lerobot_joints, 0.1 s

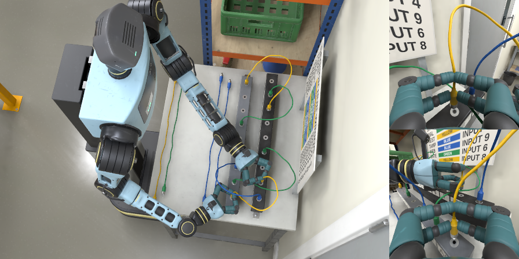R joints -19 1 19 85 104 -64 -23, 424 -198 99, 73 68 -6, 68 -73 0, 0, tips 18 -5 106, 19 5 106, -19 11 107, -19 -11 106. L joints 14 -5 -49 63 24 11 74, 518 -165 147, 73 -69 -6, -69 -73 -1, 0, tips 19 4 106, 19 -5 107, -19 -11 107, -19 11 107. Torso joints 881. Base. Camera 406 -585 1849, -9 32 -94, 99 14 -4
{"right_j1.pos": -18.5, "right_j2.pos": 0.8, "right_j3.pos": 18.9, "right_j4.pos": 85.4, "right_j5.pos": 104.4, "right_j6.pos": -64.1, "right_j7.pos": -23.0, "right_grip.pos": 0, "right_thumb_x.pos": 18.3, "right_thumb_y.pos": -4.6, "right_thumb_z.pos": 105.8, "right_index_x.pos": 18.6, "right_index_y.pos": 5.1, "right_index_z.pos": 106.0, "right_middle_x.pos": -18.6, "right_middle_y.pos": 10.7, "right_middle_z.pos": 107.2, "right_ring_x.pos": -18.6, "right_ring_y.pos": -11.3, "right_ring_z.pos": 106.3, "left_j1.pos": 14.4, "left_j2.pos": -4.6, "left_j3.pos": -48.7, "left_j4.pos": 62.8, "left_j5.pos": 23.6, "left_j6.pos": 11.4, "left_j7.pos": 74.2, "left_grip.pos": 0, "left_thumb_x.pos": 18.6, "left_thumb_y.pos": 4.4, "left_thumb_z.pos": 106.1, "left_index_x.pos": 18.6, "left_index_y.pos": -5.2, "left_index_z.pos": 106.5, "left_middle_x.pos": -18.6, "left_middle_y.pos": -11.4, "left_middle_z.pos": 107.4, "left_ring_x.pos": -18.6, "left_ring_y.pos": 10.6, "left_ring_z.pos": 106.6, "t1.pos": 881.1, "forward.pos": 0.0, "left.pos": 0.0, "turn_left.pos": 0.0}

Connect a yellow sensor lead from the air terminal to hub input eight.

{"right_j1.pos": -18.4, "right_j2.pos": 0.8, "right_j3.pos": 19.1, "right_j4.pos": 84.7, "right_j5.pos": 104.6, "right_j6.pos": -64.4, "right_j7.pos": -23.6, "right_grip.pos": 0, "right_thumb_x.pos": 18.1, "right_thumb_y.pos": 7.0, "right_thumb_z.pos": 95.7, "right_index_x.pos": 18.6, "right_index_y.pos": -12.4, "right_index_z.pos": 89.0, "right_middle_x.pos": -18.6, "right_middle_y.pos": -9.2, "right_middle_z.pos": 88.8, "right_ring_x.pos": -18.6, "right_ring_y.pos": 7.4, "right_ring_z.pos": 89.7, "left_j1.pos": 14.7, "left_j2.pos": -4.9, "left_j3.pos": -48.9, "left_j4.pos": 61.7, "left_j5.pos": 23.6, "left_j6.pos": 12.1, "left_j7.pos": 74.3, "left_grip.pos": 0, "left_thumb_x.pos": 18.5, "left_thumb_y.pos": -7.2, "left_thumb_z.pos": 95.4, "left_index_x.pos": 18.6, "left_index_y.pos": 12.2, "left_index_z.pos": 88.2, "left_middle_x.pos": -18.6, "left_middle_y.pos": 8.7, "left_middle_z.pos": 88.8, "left_ring_x.pos": -18.6, "left_ring_y.pos": -8.1, "left_ring_z.pos": 88.8, "t1.pos": 881.1, "forward.pos": 0.0, "left.pos": 0.0, "turn_left.pos": 0.0}
